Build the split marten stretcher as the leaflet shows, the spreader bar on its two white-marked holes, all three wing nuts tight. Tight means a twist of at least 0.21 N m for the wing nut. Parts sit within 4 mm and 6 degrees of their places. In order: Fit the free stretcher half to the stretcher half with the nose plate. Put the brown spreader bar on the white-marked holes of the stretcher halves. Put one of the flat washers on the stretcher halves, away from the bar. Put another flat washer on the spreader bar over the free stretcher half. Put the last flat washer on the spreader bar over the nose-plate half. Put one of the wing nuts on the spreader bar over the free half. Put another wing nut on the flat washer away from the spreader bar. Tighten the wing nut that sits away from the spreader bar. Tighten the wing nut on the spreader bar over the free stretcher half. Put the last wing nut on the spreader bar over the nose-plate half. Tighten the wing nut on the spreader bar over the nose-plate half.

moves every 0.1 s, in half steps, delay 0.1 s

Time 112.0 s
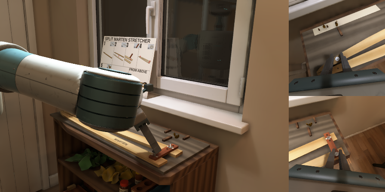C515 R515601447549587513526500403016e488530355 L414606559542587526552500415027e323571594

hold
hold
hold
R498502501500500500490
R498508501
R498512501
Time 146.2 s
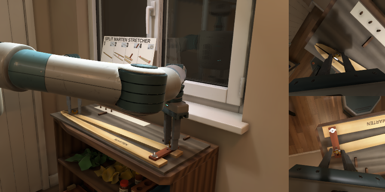C515 R528604462500600500445500584039e501531381 L412607557500600500598500518039e339552599

R496498499500420500500 L496498499500420500500
hold
hold
hold
hold
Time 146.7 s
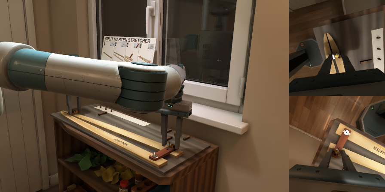C515 R528604462500600500409500542039e501530381 L412606557500600500574500567039e339553598

R498496501500500500461 L498498501500500500461
hold
hold
hold
R496498499500508500500 L498500499500508500500
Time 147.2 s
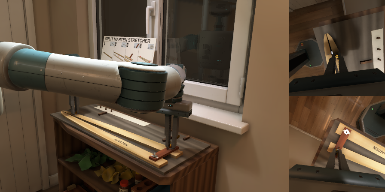C515 R528604462500600500409500542012e501530381 L412606557500600500574500567012e339553598

R496498499500546500500 L498500499500546500500
R496498499500592500500 L498500499500590500500
R496498501500626500500 L498500499500626500500
R496498501500642500500 L498500499500642500500
R496498501500648500500 L498500499500648500500
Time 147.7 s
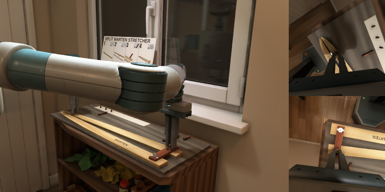C515 R528604462500600500432500573012e501530381 L412606557500600500594500535012e339552599

R496498501500650500500 L498500499500650500500
R496498501502650499500 L496500499500650500500
R496498501502650499500 L496500499500650500500e500474506
R496498501502650499500 L496500499500648500500
R496498501500650500500 L496500501500648500500
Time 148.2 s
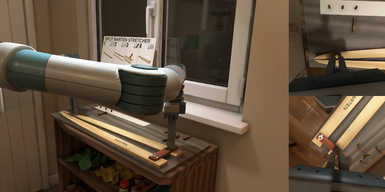C515 R528604462500600500528500596012e501532381 L412606557500600500577500437012e339547600

R496498501500650500500e501502504 L496500501500650500500
R496498501500650500500 L496500501500650500500
R498498501500650500500 L496500501500650500500
R498498501500648500500 L496500501500648500500
R498498501500648500500e501502502 L497500503500648500500
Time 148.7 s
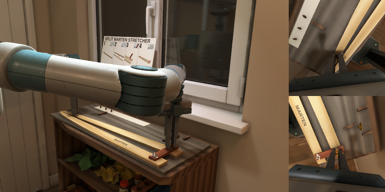C515 R528604462500600500599500514012e501532381 L412606557500600500474500403012e339542601

R498498501499650498500 L497500503500650500500
R498498499499650498500 L497500503500650500500
R498498499500650500500 L497500503500650500500e501478504
R499498498500650500500 L497500503500648500500
R499498498500650500500e501500504 L497500503500648500500
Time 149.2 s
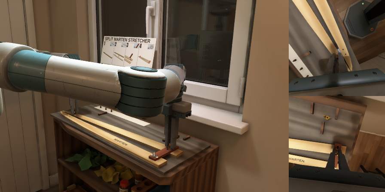C515 R528604462500600500562501422012e501533381 L412606557500600500403500474012e339538601

R499498498499650498500 L497500503502650499500
R499498498499650498500 L499500502502650499500
R499498498498650501500 L498500501502650499500
R499498498498650501500 L498500501502650499500
R499498498500650500500e502504506 L498500501500650500500
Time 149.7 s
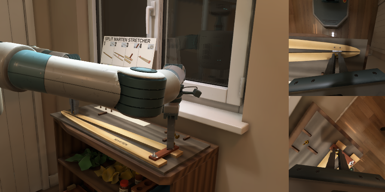C515 R528604462500600501473501404012e501533381 L412606557500600500422500562012e339536602

R498498499500648500500 L498500501500650500500
R498498499500648500500 L498500499500648500500
R498498499500642500500 L498500499500642500500e504482501
R498498501500604500500 L498500499500604500500
R498498501500558500527 L498500499500558500527
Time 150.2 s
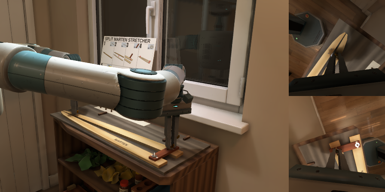C515 R528604462500600500403501474012e501534381 L412606557500600500514500599012e340533602

hold
hold
R496496501500502500500 L498498499
R496496499500494500500 L498498499499494498500
R496496499500454500500 L498498499499454498500
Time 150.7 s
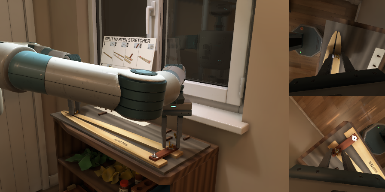C515 R528604462500600500400500499039e501534381 L412607557500600500538500592039e340531602

R498498499500408500500e501496504 L498498501500408500500
R498498501500374500500 L498498501500374500500
R498498501500358500500 L498498501500358500500
R498498501500352500500 L498498501500354500500
R498496499500350500500 L498498501500350500500
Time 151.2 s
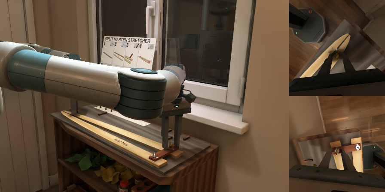C515 R528604462500600500417500444039e501533381 L412607557500600500481500598039e340533602

R498496501499350498500e504492507 L496500501500350500500
R496496501499352498500 L498498499500350500500e498514501
R496498501499352498500 L496500499500352500500
R496496499500350500500 L498498499500352500500
R498498499500350500500 L498498499500350500500
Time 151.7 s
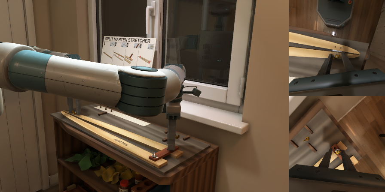C515 R528604462500600500507500400039e501532381 L412606557500600500406500533039e339537602

R498498499500350500500 L498498499500350500500
R498498499500352500500 L498498501500350500500
R498498501500352500500 L498500501499350498500
R498496501500350500500 L496500501500350500500e498514499
R498498501500350500500 L496500499500350500500
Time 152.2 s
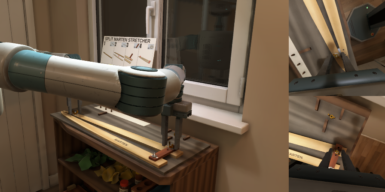C515 R528604462500600500590500455039e501532381 L412606557500600500424500435039e339541601

R496498499500350500500e501496504 L498498499500352500500
R496498499500350500500 L498498499502352499500
R498496499500350500500 L498498501502352499500
R498498501500352500500 L498498501502350499500
R498498501500352500500 L498498501500350500500
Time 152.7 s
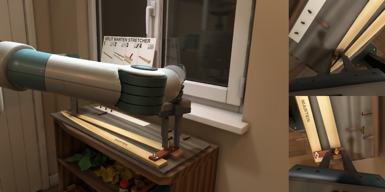C515 R528604462500600500583500556039e501532381 L412607557500600500518500402039e339543600

R496498501500352500500 L498500499500350500500
R498496499499350498500e504492507 L498500501500350500500
R498496499499350498500 L498500499500352500500e501522496
R498496499499350498500 L496498499500352500500
R498496501500350500500 L498496499500352500500
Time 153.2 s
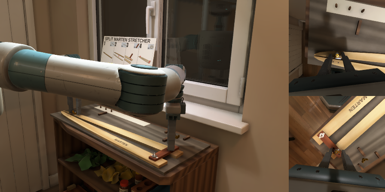C515 R528605462500600500494500600039e501531381 L412607557500600500594500467039e339549599

R496498499500350500500 L498498499500350500500
R498498499500358500500 L498500499500358500500
R498498501500398500500 L498498501500396500500
R498498501499442498500
hold
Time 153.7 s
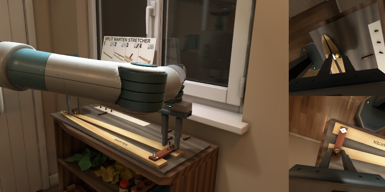C515 R528604462500600501414499550039e501530381 L412607557500600500580500560039e339553598

hold
hold
hold
R497496497 L500500500
R499496496500500500461 L501500502500500500461
hold
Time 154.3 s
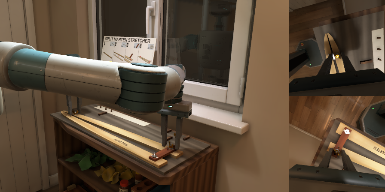C515 R528604462500600500409500541039e501530381 L412606557500600500574500567039e339554598

hold
hold
R498498499500508500500 L498498499502506499500
R498498499500548500500 L498498499500546500500
R498498499500592500500 L498498499500590500500
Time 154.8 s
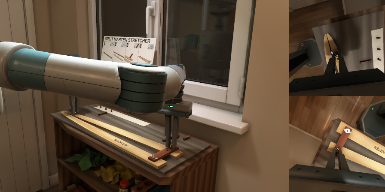C515 R528604462500600500409500542012e501530381 L412607558500600500574500567012e339554598

R496498499500626500500 L498498501500626500500
R496498501500642500500 L498498501500642500500e500474508
R496498501500646500500 L498498501500648500500
R496498501500648500500 L498498499500648500500
R495498504502650499500e501502504 L498498499500650500500
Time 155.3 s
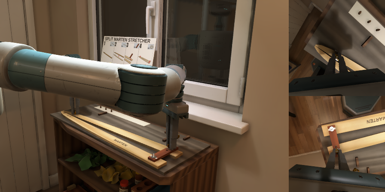C515 R528604461500600500466500594012e501531381 L413607558500600500600500494012e339550599

R495498504502650499500 L498498499500650500500
R495498504502650499500 L498498499500650500500
R497498503502650499500 L498498499500650500500
R496498501502650499500 L498498501500648500500e502474506
R496498501502650499500e501502502 L498498501500648500500
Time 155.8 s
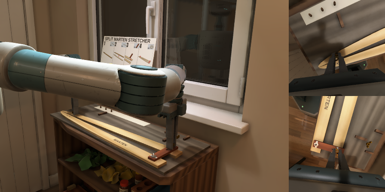C515 R528604461500600500564500577012e501532381 L412607557500600500545500411012e339546600

R496498501502648499500 L498498501500648500500
R498498501500648500500 L496498501500650500500
R498498501500650500500 L496498501500650500500
R498498501500650500500e501502504 L496498501500650500500
R498498499499650498500 L496498501500650500500
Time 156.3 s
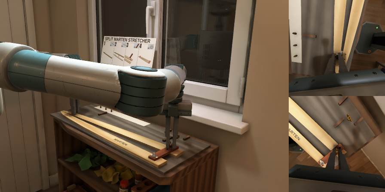C515 R528604462500600500596500473012e501533381 L413607557500600500438500422012e339540601

R499498498499650498500 L496498501500650500500
R499498498499650498500 L496498501500650500500
R501498498499650498500 L496498501500648500500
R501498496499650498500e501500504 L496498501501648502500e505480503
R501498496500650500500 L496498501502648501500
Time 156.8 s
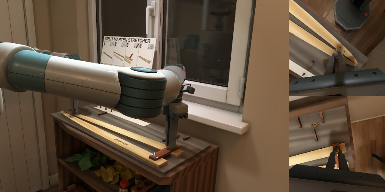C515 R528605462500600500535501406012e501533381 L413607557501600500400501505012e339538601

R501498496500650500500 L496498501502650499500
R501498496498650501500 L494498502502650499500
R499498496498650501500 L494498502500650500500
R499498496498650501500e502502508 L494498502500650500500
R499498496498650501500 L496498501500648500500
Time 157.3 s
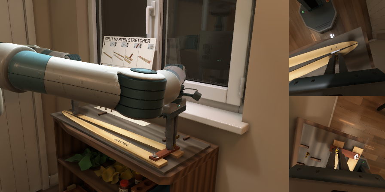C515 R528605462500600501437500423012e501533380 L413607557500600500454500589012e340535602

R499498496498642501500 L496498501500642500500e502482501
R499498496500604500500 L498498501502602499500
R498498499500558500527 L498498501502558499527
hold
hold
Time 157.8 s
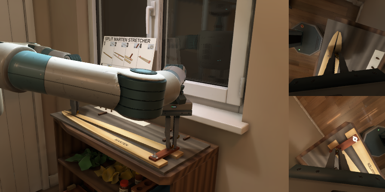C515 R528605462500600501400500498039e501534380 L413607558500600500536500593039e340531602

hold
R498496501500494500500 L496500499500494500500
R498496501500458500500 L496498499500458500500
R498496499500416500500 L498498499500416500500
R498498499499382498500 L498498499499382498500
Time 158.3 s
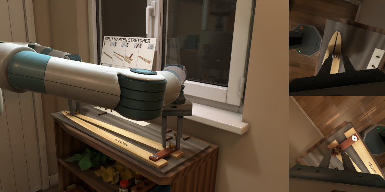C515 R528605462500600500400500494039e501534380 L412607557500600500533500594039e340532602

R498498499499368498500e501496504 L498500501499368498500
R498498501499364498500 L498500501499364498500
R496496501500362500500 L498498501500362500500
R496498501500362500500 L496500499498362501500
R498498499500362500500 L498498499500362500500e500512500
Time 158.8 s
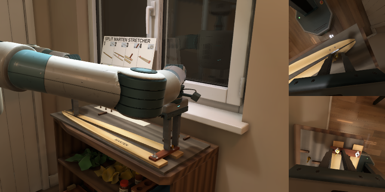C515 R528605462500600500441500419039e501533381 L412607557500600500449500586039e340535602

R498498499500362500500e504494507 L498498501500362500500
R498496499500362500500 L498498499500362500500
R498496501500362500500 L498498499500362500500
R496496501500362500500 L496498499499362498500
R496498501500362500500 L496498501499362498500
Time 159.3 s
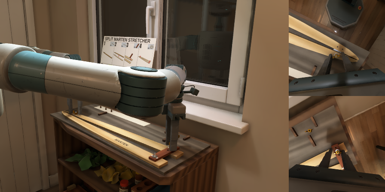C515 R528605462500600500533500406039e501532381 L413607557500600500400500506039e340538601

R498498499500370500500 L496500501500368500500e498510499
R498498499502404499500 L498498501500404500500
hold
hold
hold
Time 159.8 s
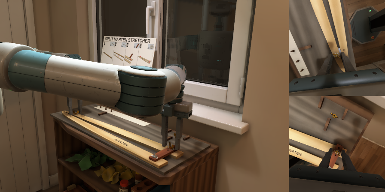C515 R528605461500600500590500457039e501532380 L412607558500600500426500433039e339539601

hold
hold
R497496497 L502500499
R498496494499500498461 L504500499500500500461
hold
L501498498
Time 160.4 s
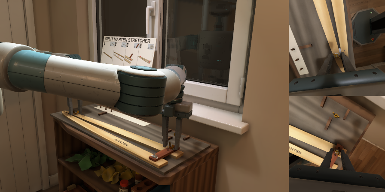C515 R528605461500600501591500458019e501532380 L413607557500600500426500432027e340540601

hold
R498498499500506500500 L499498498499504498500
R498498499500532500500 L498498499499524498500
R496498499500564500500 L498498499500550500500
R496498499500588500500 L498498499500570500500
